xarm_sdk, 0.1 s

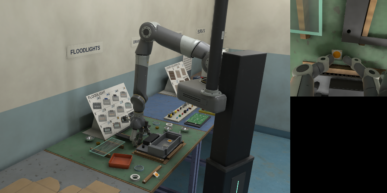R 438 189 23, -1 2 -100, 45 -89 -2, 21, tips 0 -23 176, 30 124 157, 0 21 177, -30 122 159. Base. Camera -852 1114 830, 76 -57 -31, -59 -81 4
arm.set_servo_cartesian([438.0, 189.0, 23.2, -178.7, 0.0, 26.8])
arm.set_gripper_position(116)
arm.move_thumb(0.0, -23.4, 175.7)
arm.move_index(30.3, 124.4, 157.2)
arm.move_middle(0.0, 20.8, 177.4)
arm.move_ring(-30.3, 122.5, 159.0)
base.move(0.0, 0.0, 0.0)

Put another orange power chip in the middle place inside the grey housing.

arm.set_servo_cartesian([438.1, 189.1, 21.9, -178.7, -0.1, 26.8])
arm.set_gripper_position(112)
arm.move_thumb(0.0, -20.9, 175.6)
arm.move_index(30.3, 124.7, 156.9)
arm.move_middle(0.0, 19.0, 177.6)
arm.move_ring(-30.3, 125.6, 155.9)
base.move(-0.1, 0.0, 0.0)
